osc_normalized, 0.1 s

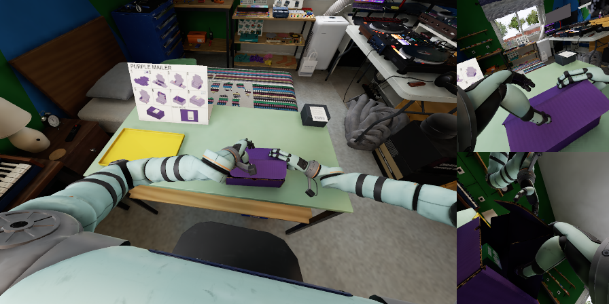R 443 -111 123, 36 75 -56, 7 58 81, 64, tips 13 1 104, 18 78 105, 4 77 105. L 397 -10 192, 19 -49 -85, -98 -7 -18, 64, tips 13 -1 105, 18 -77 105, 3 -78 105. Base. Head 10 52. Camera 93 12 641, 56 11 -82, 17 -98 -1

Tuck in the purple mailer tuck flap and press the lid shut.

[0.000, -0.003, 0.000, 0.000, 0.000, 0.000, -0.54, 0.000, 0.000, 0.000, 0.000, 0.000, 0.000, 0.000, 0.000, 0.000, -0.002, -0.010, -0.051, 0.001, 0.005, 0.011, -0.58, 0.000, 0.000, 0.000, 0.000, 0.000, 0.000, 0.000, 0.000, 0.000, 0.000, 0.000, 0.000, 0.000, 0.000]
